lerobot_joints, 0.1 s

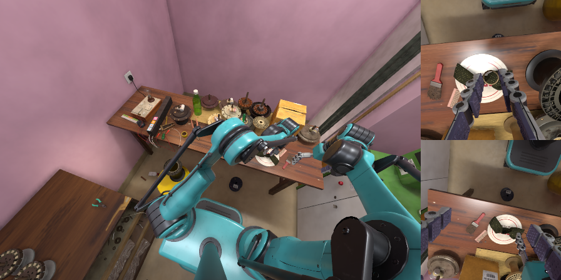R joints 21 6 121 0 90 -21, 420 -328 298, 0 0 -100, 0 100 0, 116. L joints -36 47 128 0 90 43, 530 -188 155, 0 1 -100, -12 99 1, 27. Torso joints 205. Camera 40 20 919, 51 18 -84, 32 -95 0
{"right_j1.pos": 21.0, "right_j2.pos": 5.6, "right_j3.pos": 121.1, "right_j4.pos": -0.1, "right_j5.pos": 89.9, "right_j6.pos": -20.9, "right_grip.pos": 100, "left_j1.pos": -36.4, "left_j2.pos": 47.2, "left_j3.pos": 127.6, "left_j4.pos": -0.4, "left_j5.pos": 90.3, "left_j6.pos": 43.3, "left_grip.pos": 23, "t1.pos": 205.0}

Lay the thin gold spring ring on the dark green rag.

{"right_j1.pos": 21.0, "right_j2.pos": 5.6, "right_j3.pos": 121.1, "right_j4.pos": 0.0, "right_j5.pos": 90.0, "right_j6.pos": -20.9, "right_grip.pos": 100, "left_j1.pos": -38.2, "left_j2.pos": 56.4, "left_j3.pos": 123.5, "left_j4.pos": -0.1, "left_j5.pos": 89.8, "left_j6.pos": 45.1, "left_grip.pos": 21, "t1.pos": 205.0}
